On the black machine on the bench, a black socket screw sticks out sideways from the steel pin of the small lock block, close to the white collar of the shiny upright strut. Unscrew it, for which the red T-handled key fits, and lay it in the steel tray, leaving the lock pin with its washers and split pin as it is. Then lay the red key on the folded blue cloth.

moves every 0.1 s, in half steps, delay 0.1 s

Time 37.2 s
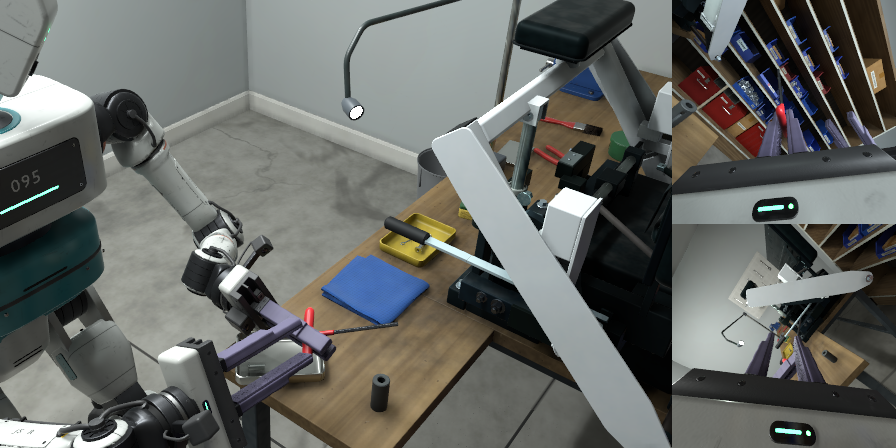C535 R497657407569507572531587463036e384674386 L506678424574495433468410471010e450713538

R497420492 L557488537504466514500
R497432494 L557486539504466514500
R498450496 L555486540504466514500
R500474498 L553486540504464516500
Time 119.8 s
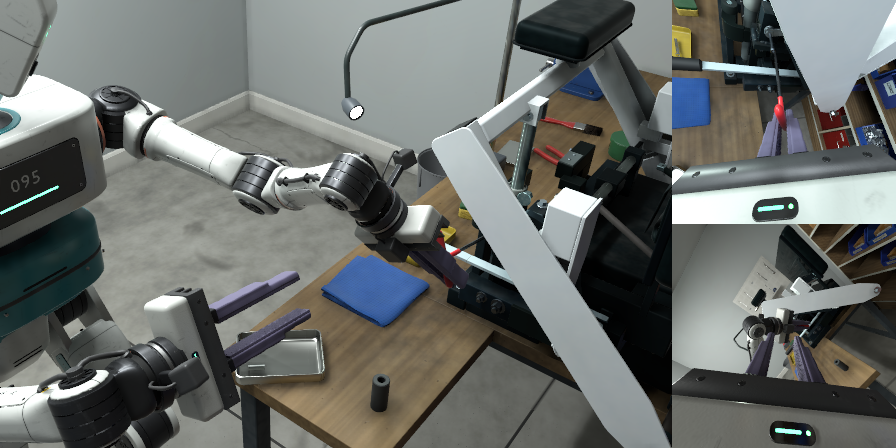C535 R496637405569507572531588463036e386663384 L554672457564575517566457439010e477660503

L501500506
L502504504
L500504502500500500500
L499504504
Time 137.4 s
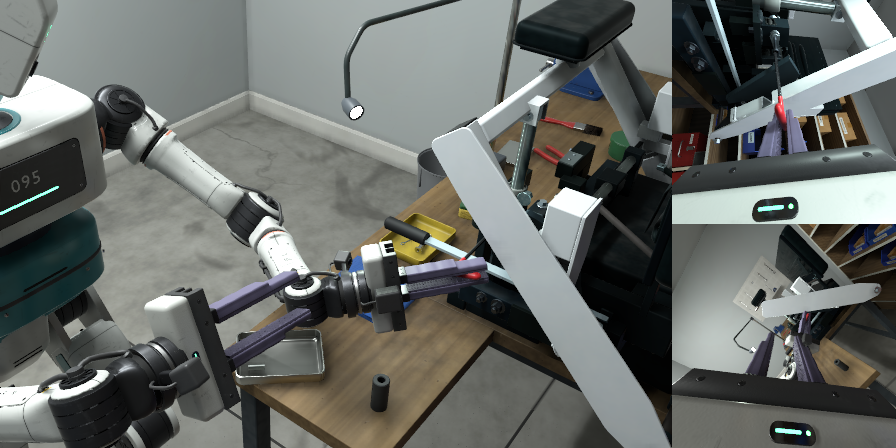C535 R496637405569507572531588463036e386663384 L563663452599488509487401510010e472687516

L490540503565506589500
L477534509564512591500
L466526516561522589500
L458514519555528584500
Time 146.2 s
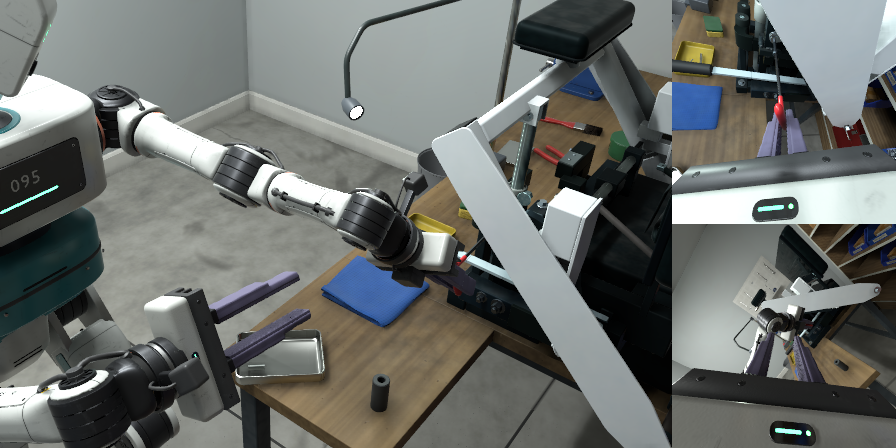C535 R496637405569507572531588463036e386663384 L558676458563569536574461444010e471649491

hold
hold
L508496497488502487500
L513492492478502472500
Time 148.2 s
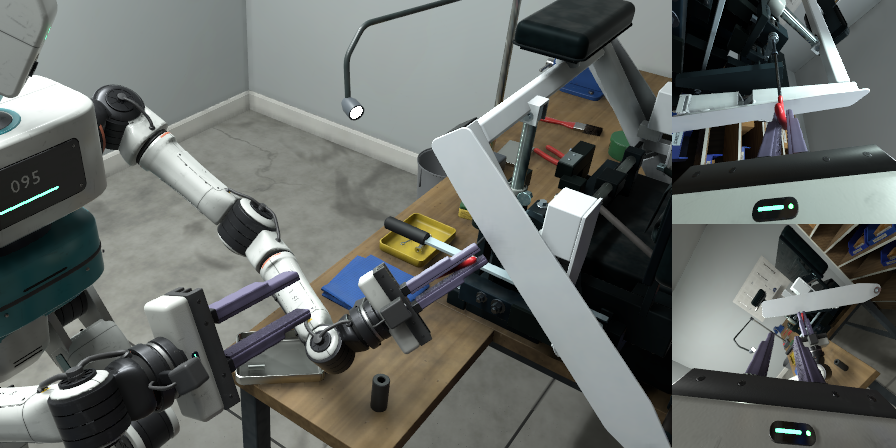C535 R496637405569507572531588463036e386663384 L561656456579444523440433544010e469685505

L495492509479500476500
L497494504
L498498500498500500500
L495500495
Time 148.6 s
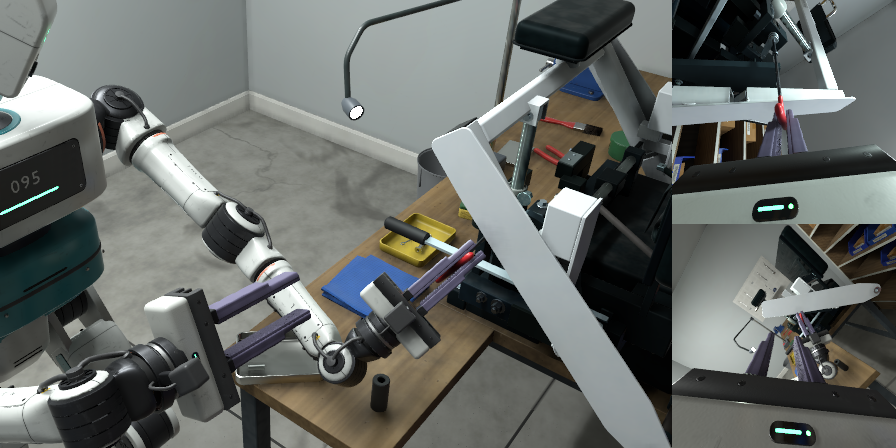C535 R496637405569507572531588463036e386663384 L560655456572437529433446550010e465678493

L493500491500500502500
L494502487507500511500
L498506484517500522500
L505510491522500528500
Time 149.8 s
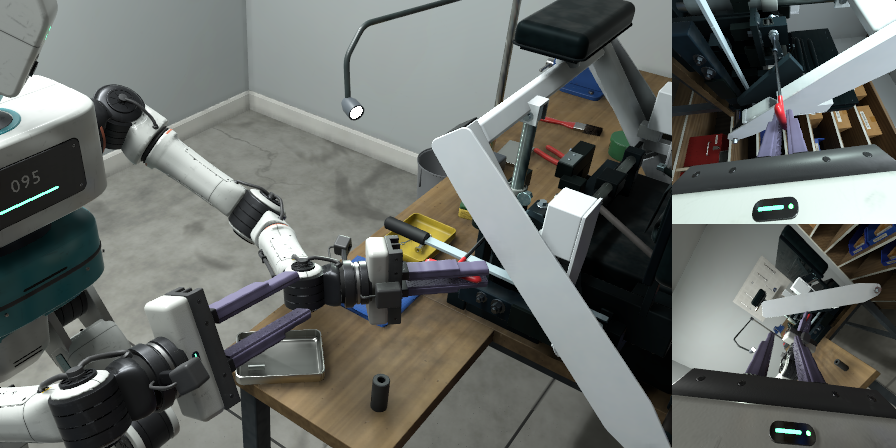C535 R496637405569507572531588463036e386663384 L563664452599494508493400505010e473686516

L479536507564512591500
L465526514559520589500
L456516520555526584500
L462508519545524567500
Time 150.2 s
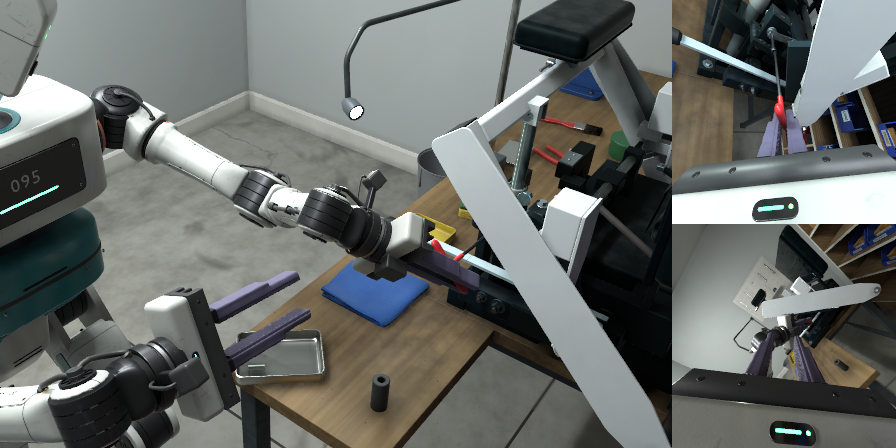C535 R496637405569507572531588463036e386663384 L558672455580558513557432454010e477670507

L474502517532518544500
L489502511517510522500
L499500508505504507500
L500502504
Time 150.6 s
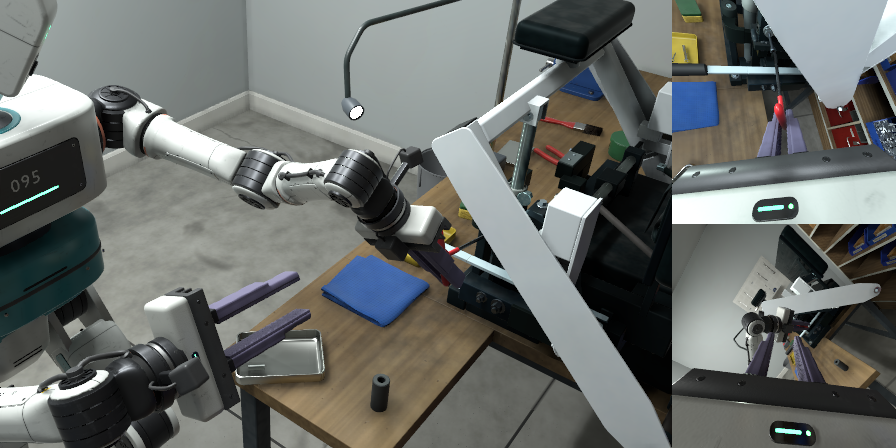C535 R496637405569507572531588463036e386663384 L554672458562576518567461436010e477657502

L500504504
L500504504
L499504504
L500500504
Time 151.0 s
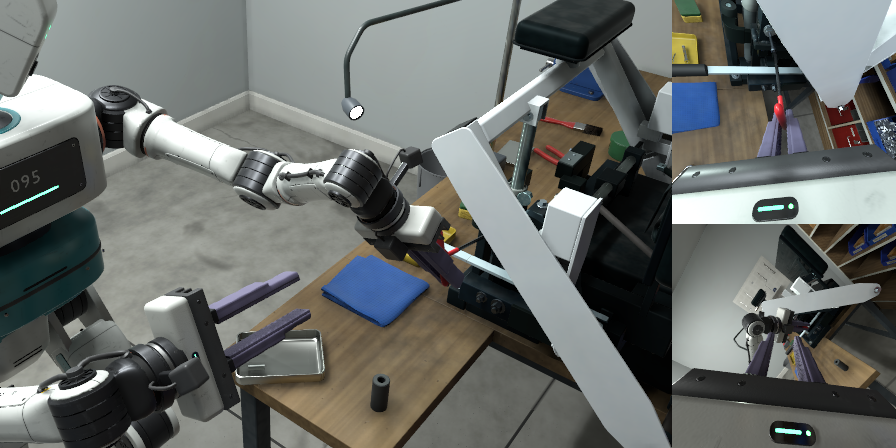C535 R496637405569507572531588463036e386663384 L553673458562576518566461436010e477658503

L502494502
L502492502
L500492504500498500500
L500498504
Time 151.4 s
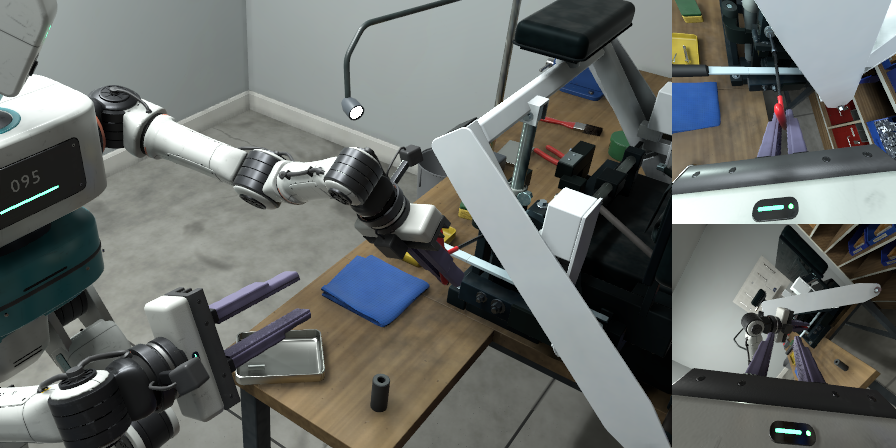C535 R496637405569507572531588463036e386663384 L553672458562577518566461436010e477657503

L502504504504496498500
L506506499505492495500
L512508499507486493500
L516510496509484493500
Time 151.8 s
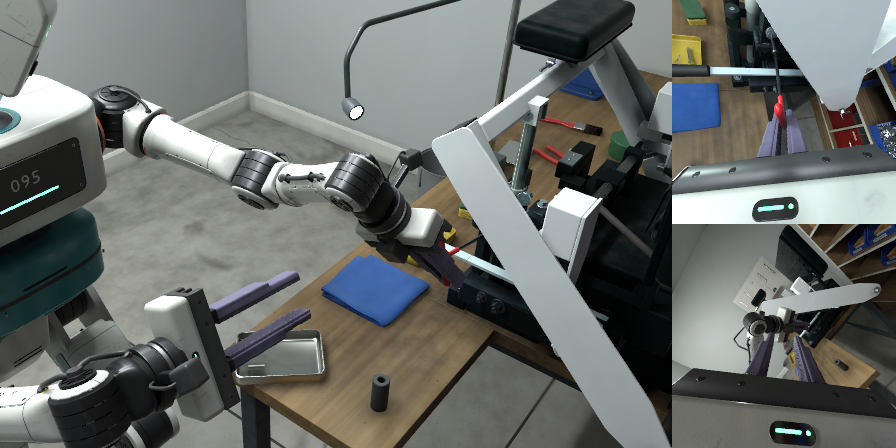C535 R496637405569507572531588463036e386663384 L554673458562575522568461438010e477657501

L516510496509484493500
L516510498507486493500
L514508498505490493500
L510504499503494496500
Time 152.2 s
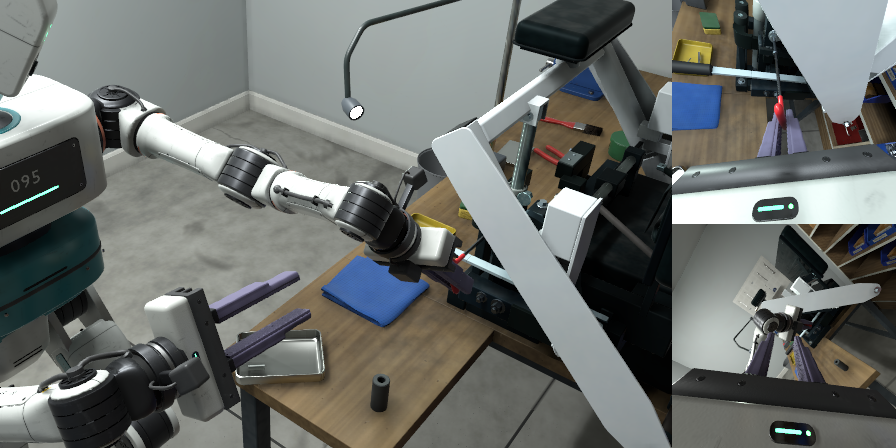C535 R496637405569507572531588463036e386663384 L557675458563571533573462443010e473651493

hold
L502500502
hold
hold
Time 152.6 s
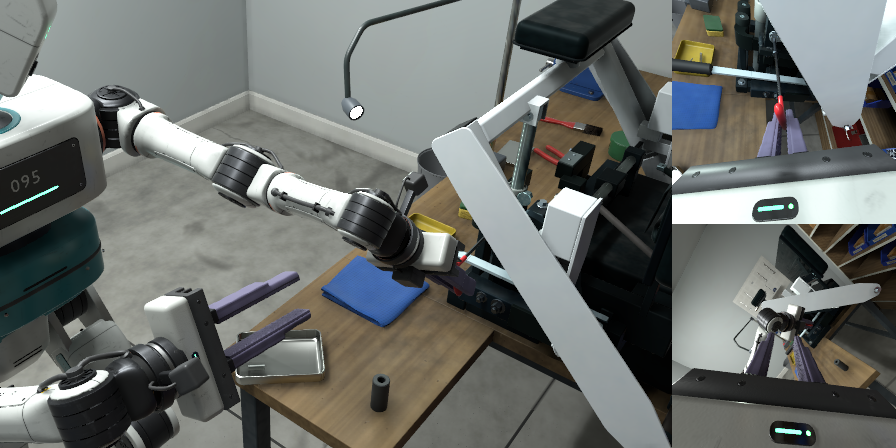C535 R496637405569507572531588463036e386663384 L558676458563569536574461445010e471649490

L508496497490502487500
L513494492478502472500
L513492492476502467500
L513492492474502465500
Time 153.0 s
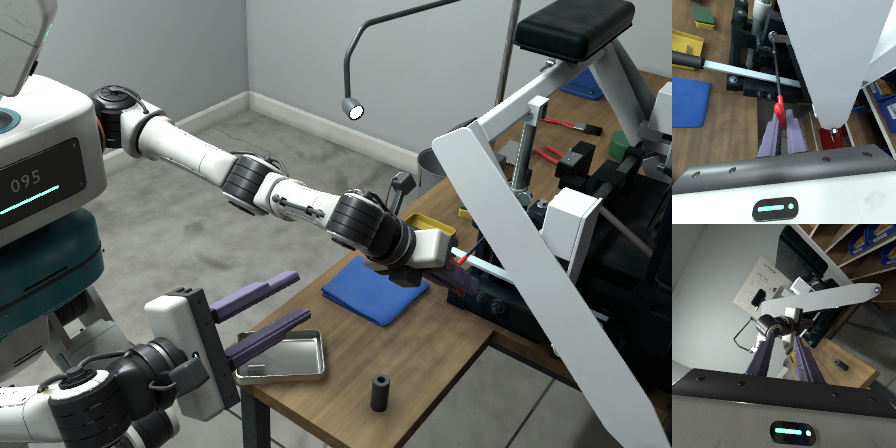C535 R496637405569507572531588463036e386663384 L560675457572563529567447449010e474656496

L515486490467502458500
L519478488454502441500
L519470488443502426500
L515464492440502421500
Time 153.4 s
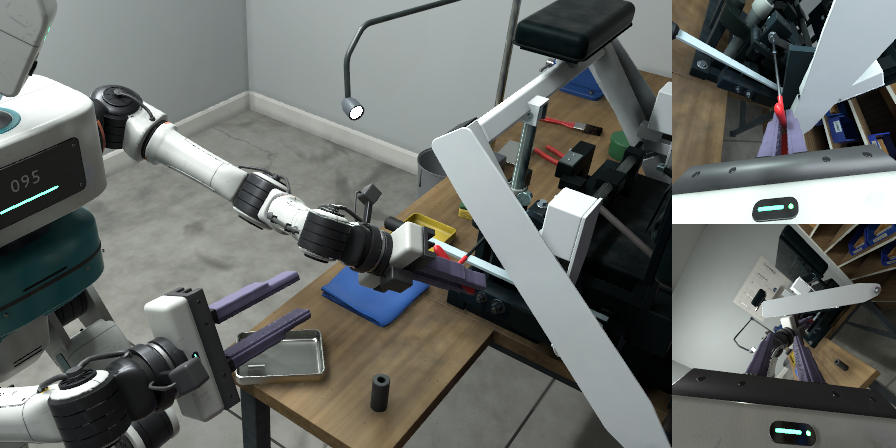C535 R496637405569507572531588463036e386663384 L563671454591538515541415468010e476671507

L509460495438500421500
L504460500438500421500
L497460504438502421500e486528504
L491462511438500421500e487510473
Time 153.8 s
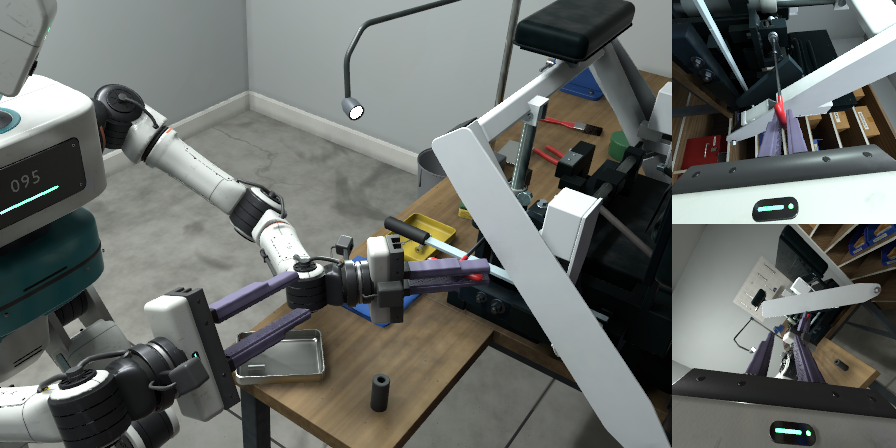C535 R496637405569507572531588463036e386663384 L564663453599485509485402510010e473686517

L489468511445500432500e484496450
L491478509462500452500
L493486509474500471500
L495490509479500476500
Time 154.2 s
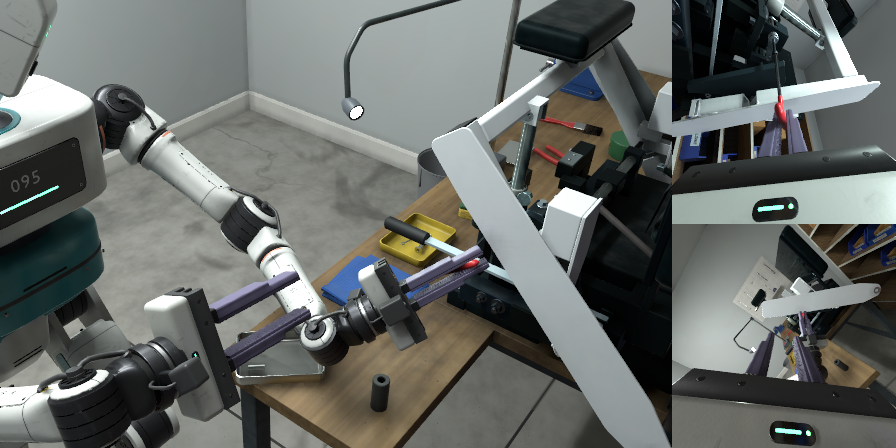C535 R496637405569507572531588463036e386663384 L562657455584449519446426539010e470686509

L495492507481500476500
L495490507481500476500
L495490509481500478500
L495492505486500486500
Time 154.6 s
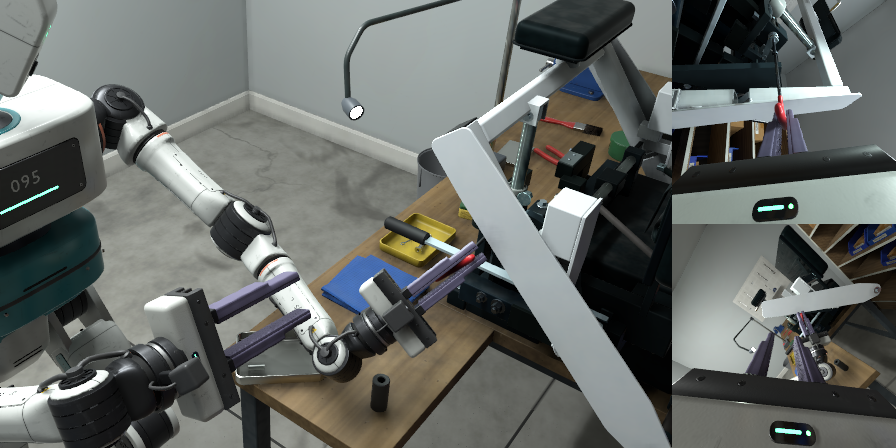C535 R496637405569507572531588463036e386663384 L560656456576440525436439547010e467682499

L496496500496500497500
L496498497500500502500
L493498491
L494502487505500507500
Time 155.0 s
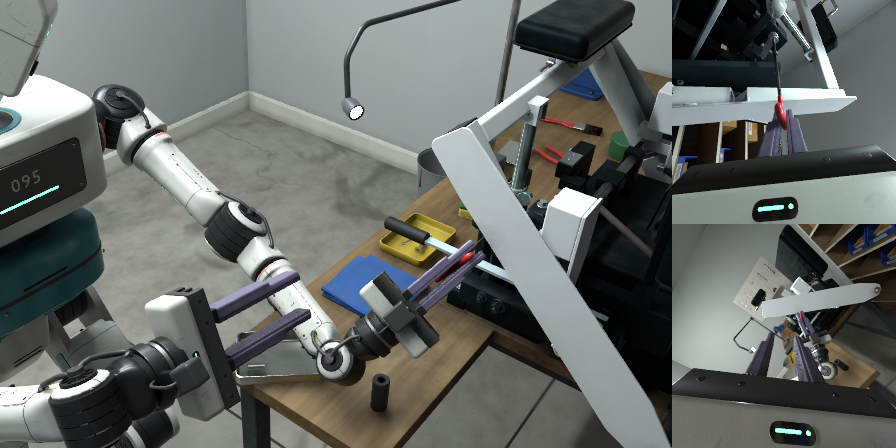C535 R496637405569507572531588463036e386663384 L560655456573437528433445550010e465679494

L498506484515500520500
L502508486520500528500
L509510495524500527500
L509512495524500527500
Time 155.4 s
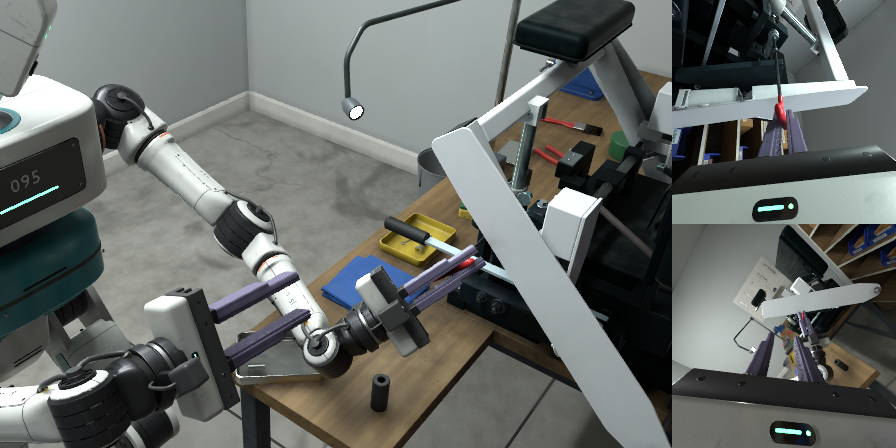C535 R496637405569507572531588463036e386663384 L560656454582447522443430543010e468684503

L509514495524500531500
L511522493536500548500
L511530493551500566500e515502540
L509534493560500577500e518482518
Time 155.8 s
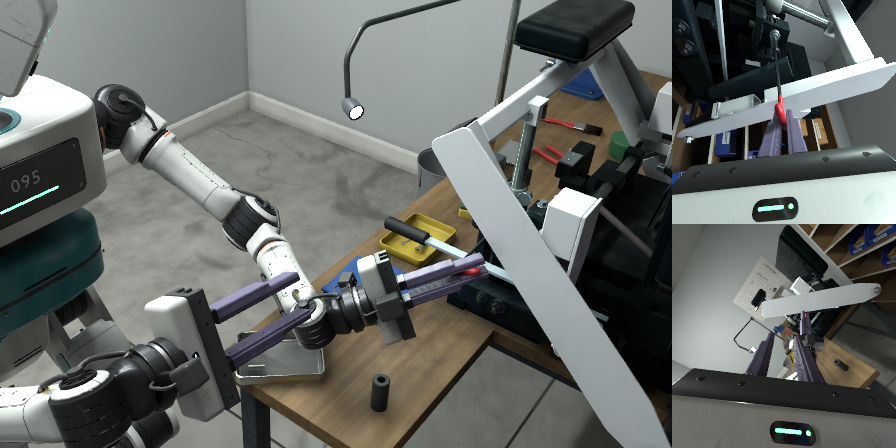C535 R496637405569507572531588463036e386663384 L563661452595471512469408523010e470688513

L503538496565500583500e519462488
L494542501565504587500e518444468
L481538506564510591500
L467528514561518589500
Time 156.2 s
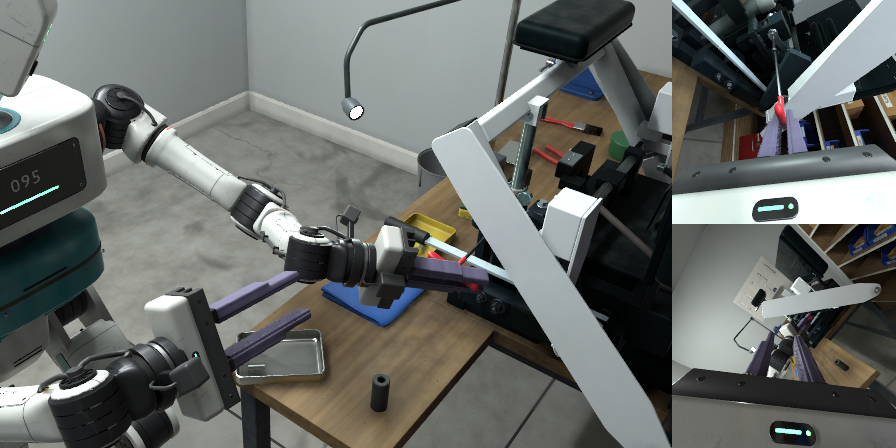C535 R496637405569507572531588463036e386663384 L563669453595528510530407478010e474681512

L458518519557526586500
L460510521545526571500
L470504518532520550500
L485502512520510528500
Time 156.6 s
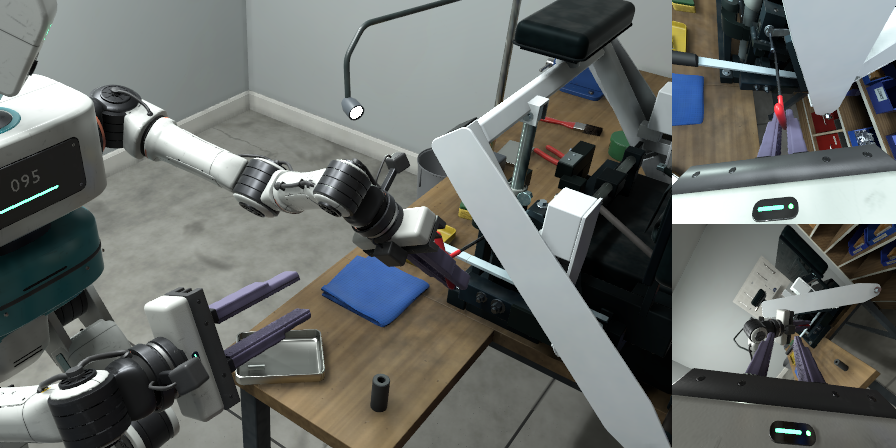C535 R496637405569507572531588463036e386663384 L555672456567572515565452441010e477662504

L499500508
L502502504
L500504504
L499504504500500500500
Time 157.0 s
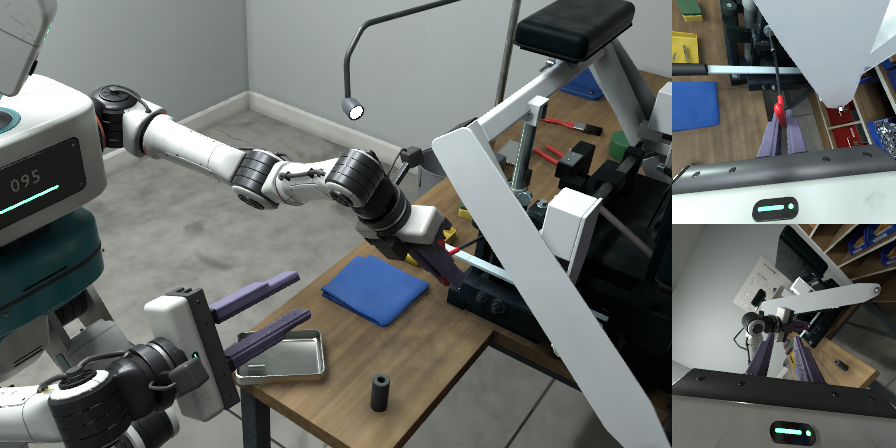C535 R496637405569507572531588463036e386663384 L554673458562576518567461437010e477657502

L499504504
L500500502
L502496502
L502492502500500500500
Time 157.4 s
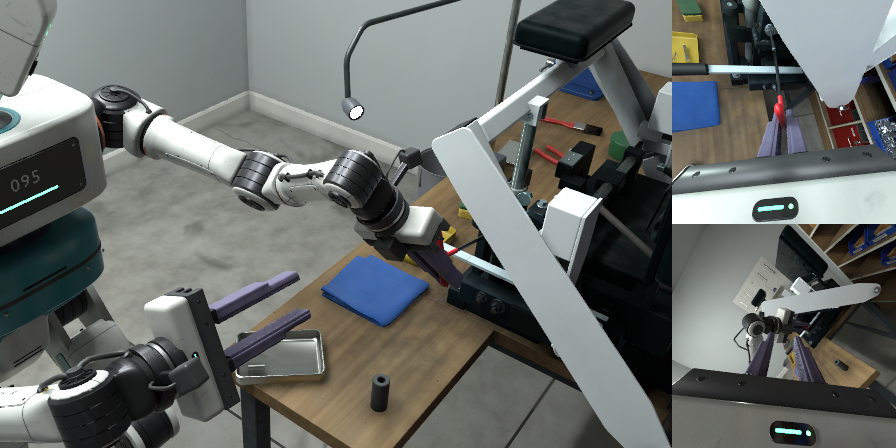C535 R496637405569507572531588463036e386662384 L553673458562577518567461437010e477658502

L500492504
L500496504502498498500
L500504504502496498500
L504506500505492495500
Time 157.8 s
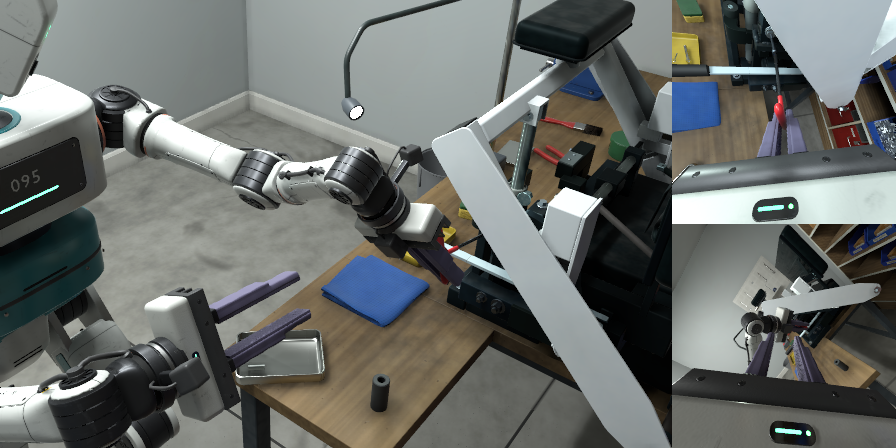C535 R496637405569507572531588463036e386662384 L553672458562577518567461437010e477657502

L510508499507488495500
L514508496507486493500
L516510496509484493500
L518510496507484493500
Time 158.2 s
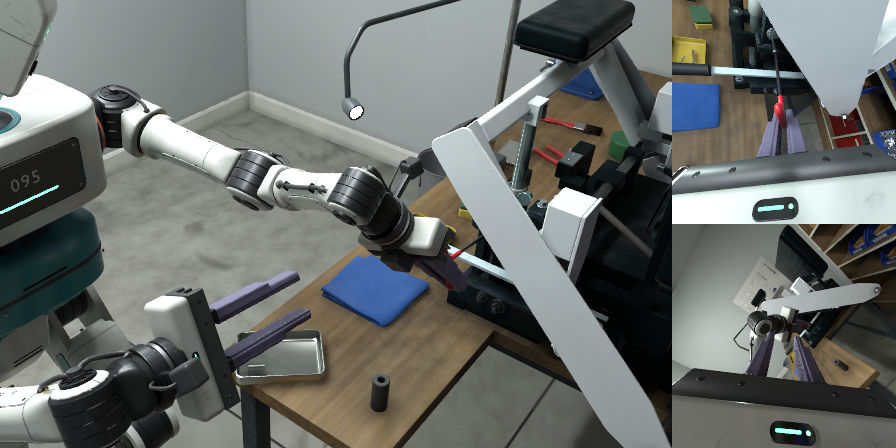C535 R496637405569507572531588463036e386662384 L555674458563573526570462439010e475655498

L516508498507488493500
L510506501503494496500
hold
L502500502500500500500
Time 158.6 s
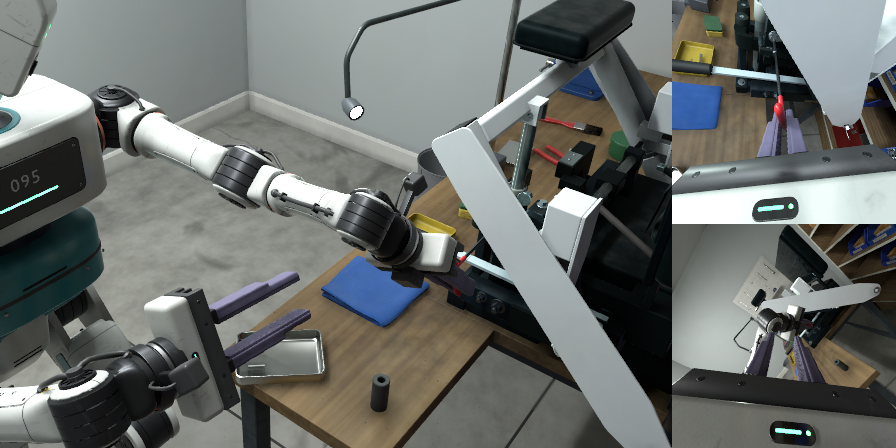C535 R496637405569507572531588463036e386663384 L558676458563569536573462444010e471650491

hold
hold
L508496497488500487500
L513494492478502472500
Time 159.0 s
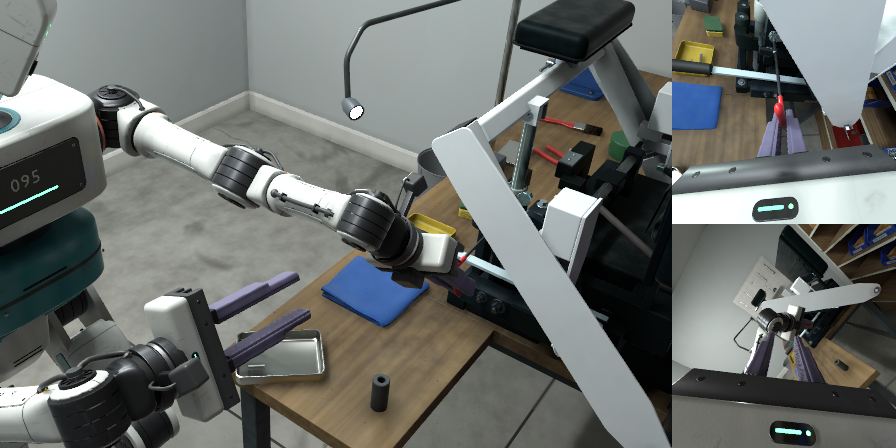C535 R496637405569507572531588463036e386663384 L558676457564568535573460445010e471649490

L513492492476502467500
L513490492474502465500
L515484490466502456500
L519476488454502439500
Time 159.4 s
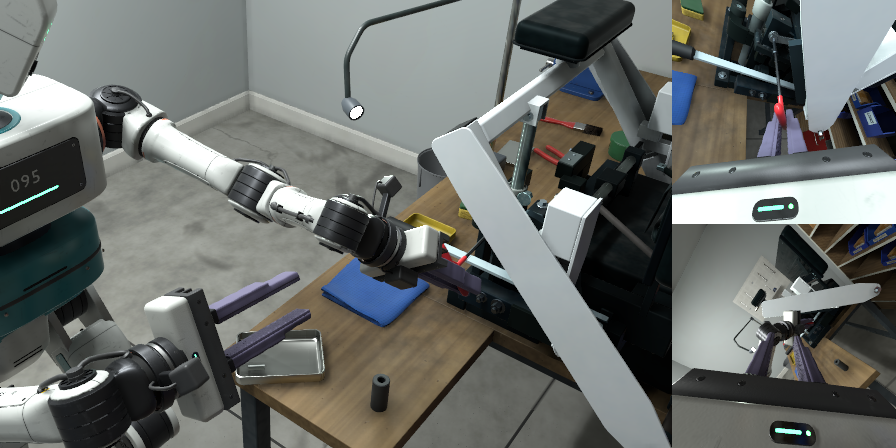C535 R496637405569507572531588463036e386662384 L561674456577558525562438452010e475663501

L519468488443502426500
L515462492440502421500
L509460495438500421500
L504458500438500421500
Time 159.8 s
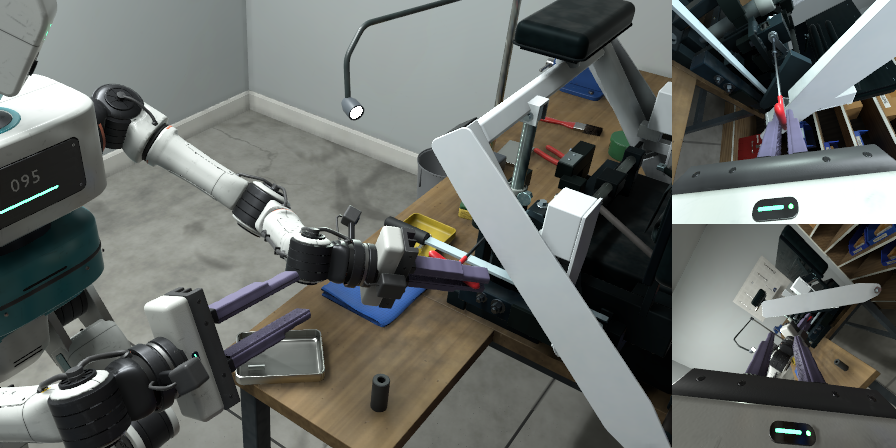C535 R496637405569507572531588463036e386662384 L564667453599513509514402488010e475680514

L497460504438500421500e484530502
L491462511438500421500e487510475
L489468511445500432500
L489478511462500452500
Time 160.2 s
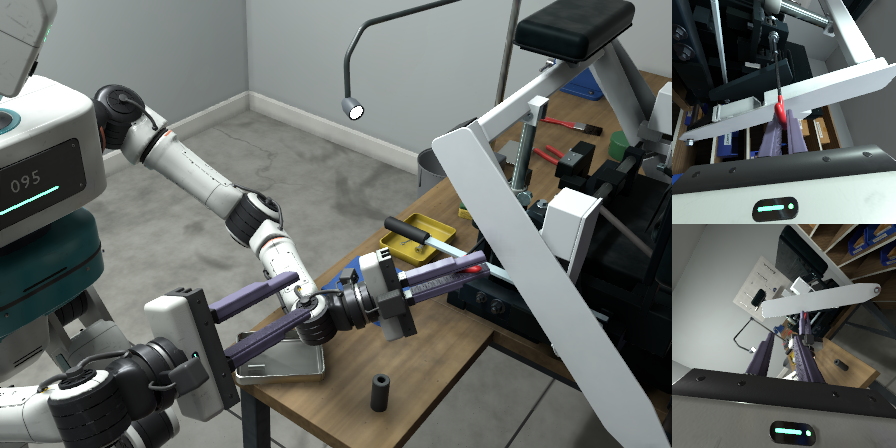C535 R496637405569507572531588463036e386663384 L563659454591461514458414530010e471687515

L493486509474500471500
L495490509479500476500
L495492509481500476500
L495492509481500476500
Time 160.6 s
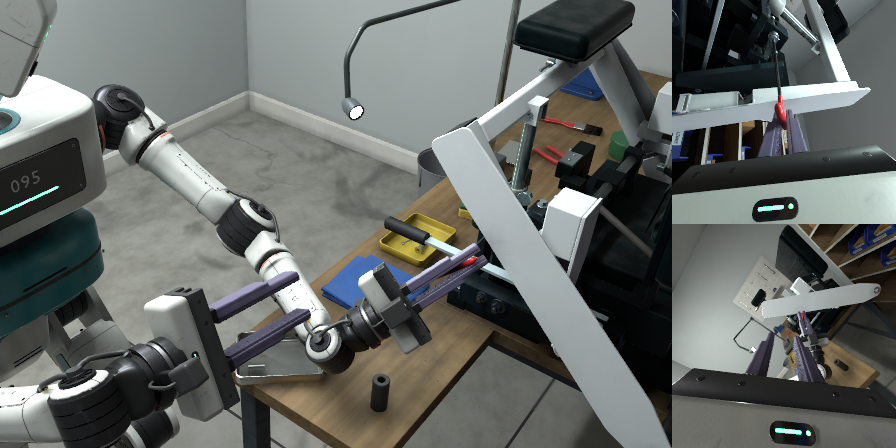C535 R496637405569507572531588463036e386663384 L561657455581445522442431543010e469685505

L495490509479500478500
L495492505486500486500
L498498500496500497500
L496498497500500502500
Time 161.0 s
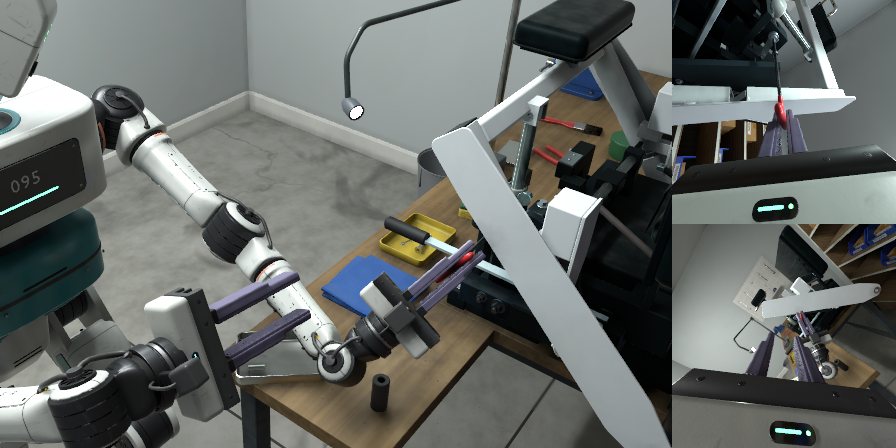C535 R496637405569507572531588463036e386663384 L560655456572437528433446550010e465679493

L493498491
L494502487505500509500
L498506484515500520500
L505510489522500528500
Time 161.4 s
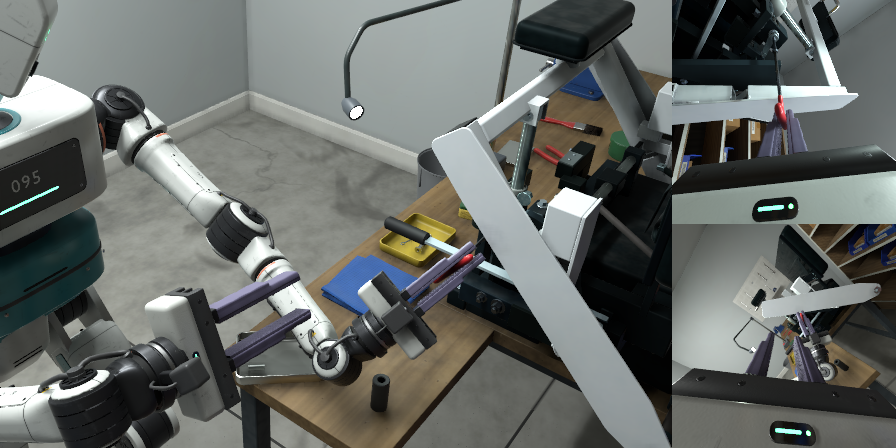C535 R496637405569507572531588463036e386663384 L560655455574439527435443549010e466681496

L509512495524500527500
L507510493524500527500
L509512495524500531500
L513522494536500550500e518502548
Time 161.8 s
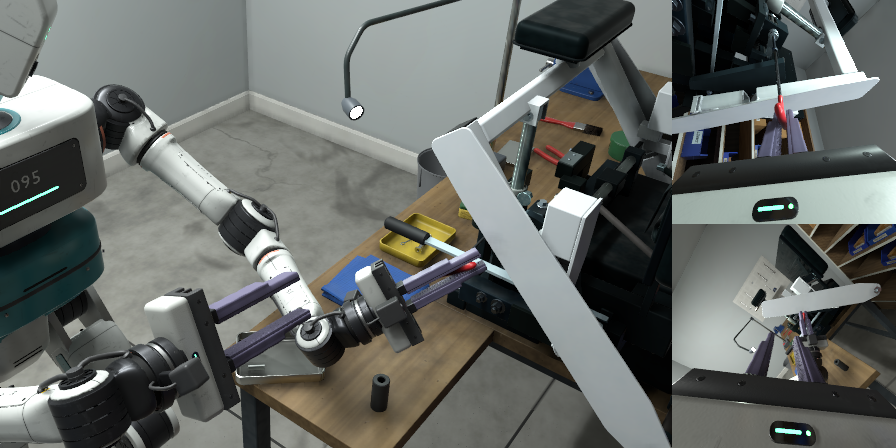C535 R496637405569507572531588463036e386663384 L561658453587454517451421536010e469687508

L513532492553500568500e523490541
L507538491562500579500e518478518
L503542496565500585500e516462486
L492540501565504589500
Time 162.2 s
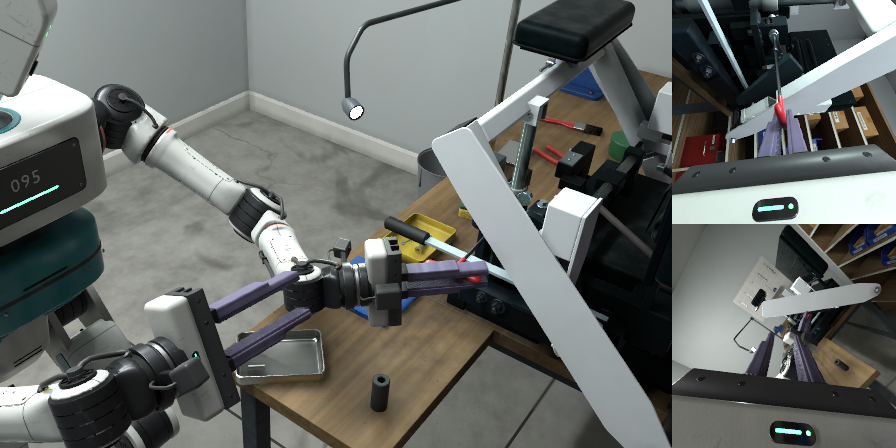C535 R496637405569507572531588463036e386663384 L563665452600500509500400500010e473685516

L479536507564510591500
L467528514561520589500
L458518521555526586500
L462508521545524569500
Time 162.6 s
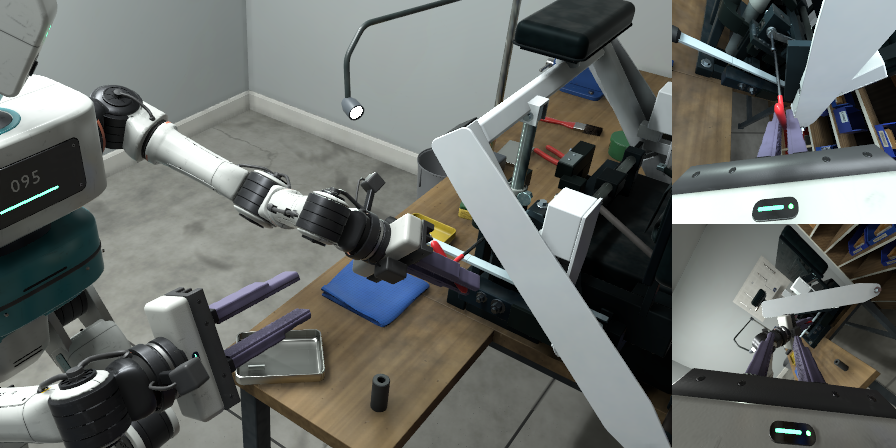C535 R496637405569507572531588463036e386663384 L559672454581557513556431455010e477671507

L472502516532520546500
L485502512517512524500
L499502510507504509500
L503502506
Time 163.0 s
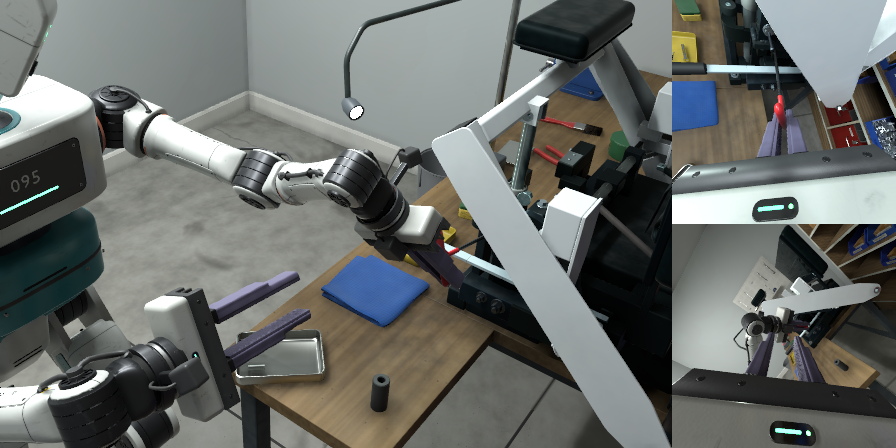C535 R496637405569507572531588463036e386663384 L553672458562576518566461436010e477657502

L500502502
L499504504
L499504504
L500500502
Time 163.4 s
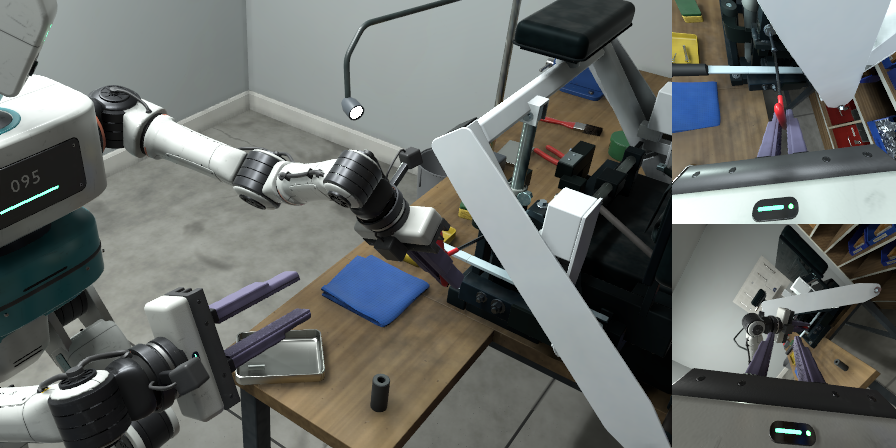C535 R496637405569507572531588463036e386663384 L553673458562576518566461436010e477657502

L502496502
L502492502
L500492504
L500498504500498498500
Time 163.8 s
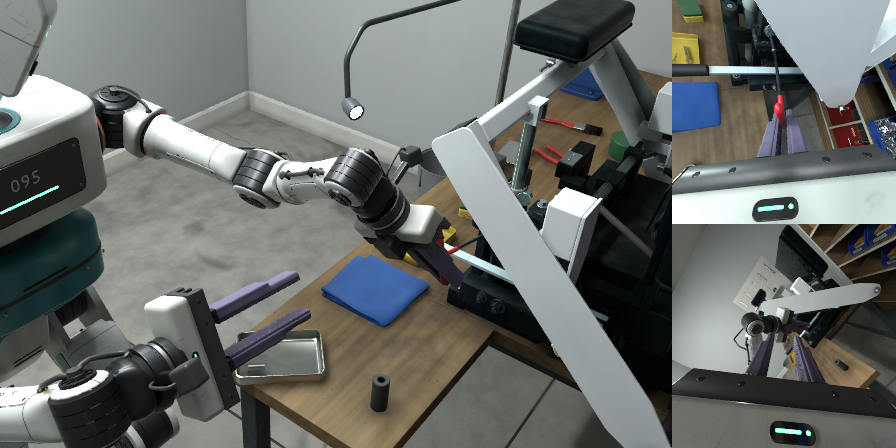C535 R496637405569507572531588463036e386663384 L553672458562577518567461436010e477657502

L502502502502496498500
L506506499505492495500
L510508499507488493500
L514510496509486493500
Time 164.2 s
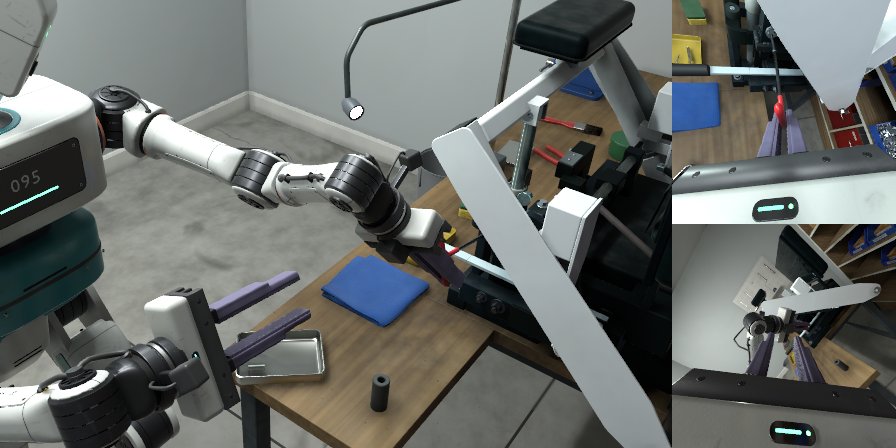C535 R496637405569507572531588463036e386663384 L554673458563575522568461438010e477657501

L516510496509484493500
L518510498507486493500
L516508498505488493500
L510506499503492496500
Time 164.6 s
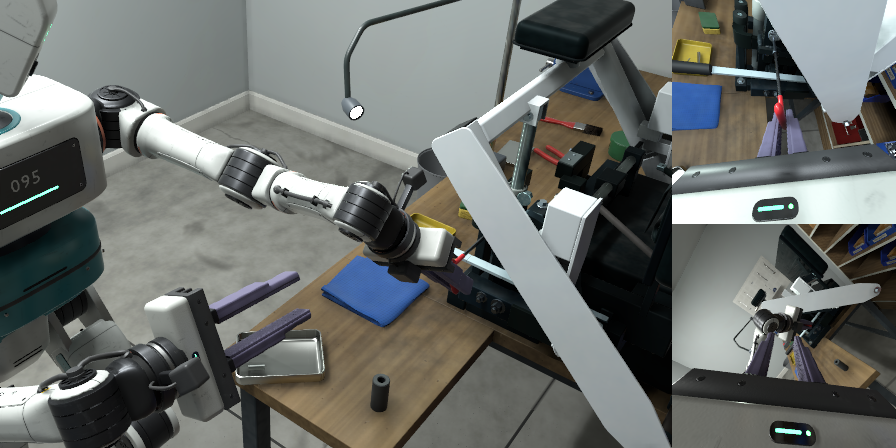C535 R496637405569507572531588463036e386663384 L558675458563570534573462443010e473652493

L504502501
hold
hold
L508498497490500485500
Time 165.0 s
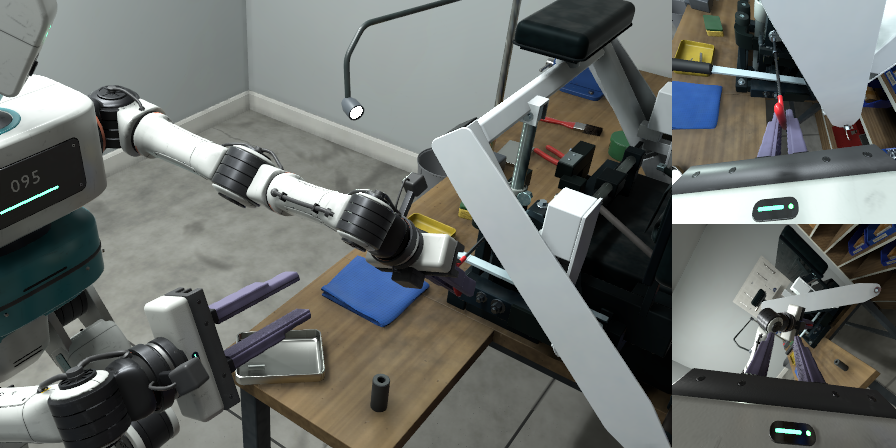C535 R496637405569507572531588463036e386663384 L558676457563569536574461445010e471649490

L513494492478502472500
L513492492474502467500
L513490492474502465500
L517486490466500456500
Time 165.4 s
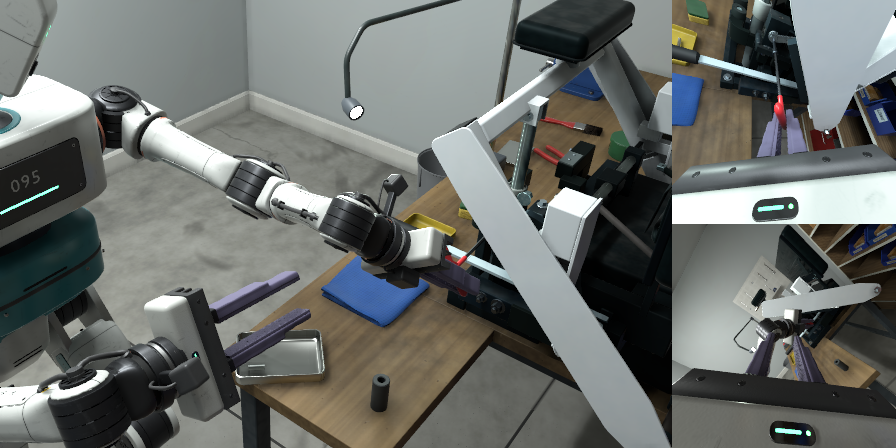C535 R496637405569507572531588463036e386663384 L560675456574561528566443450010e475660498

L519476488450500438500
L519466488438502421500
L513460492435502415500
L507458495436500419500
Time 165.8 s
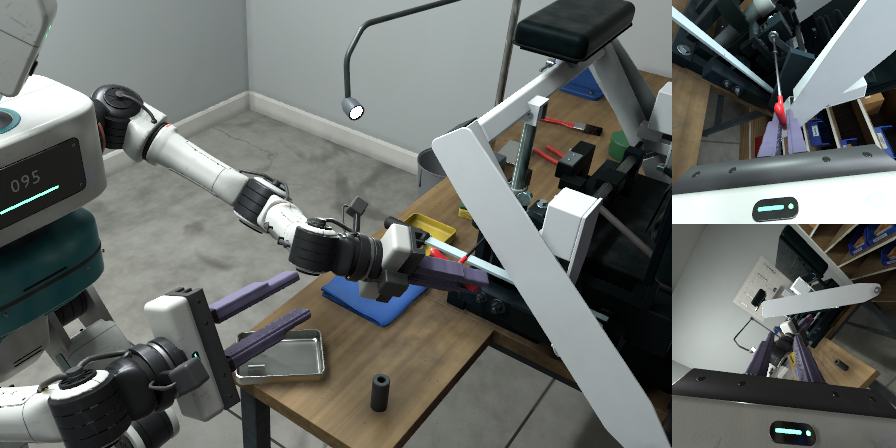C535 R496637405569507572531588463036e386663384 L564669453597523511525405480010e476677512

L502460500441500427500e487538522
L496470502454502441500
L496480502471502459500
L496488500483502478500
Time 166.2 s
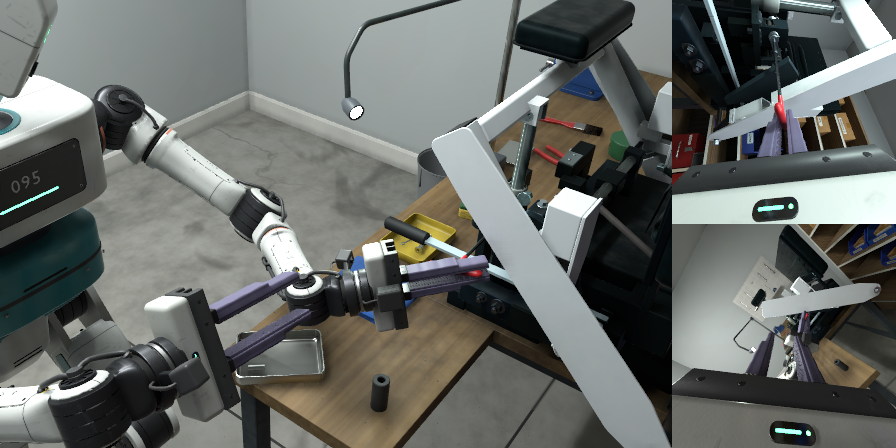C535 R496637405569507572531588463036e386663384 L564661453597478510476405518010e473686517

L496496497
L495502493500500498500
L491504489504500498500
L490506487506500497500
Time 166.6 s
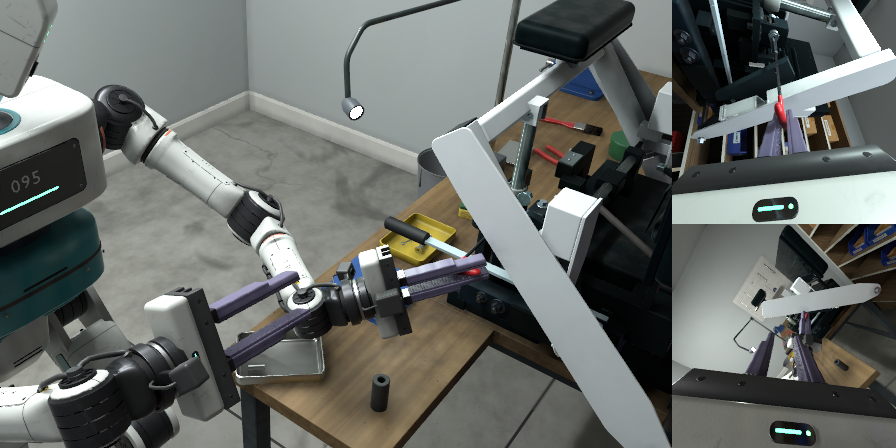C535 R496637405569507572531588463036e386663384 L563661452595471511469407522010e472687516

L490508487505500495500
L493506491505500495500
L495506495504500498500
hold
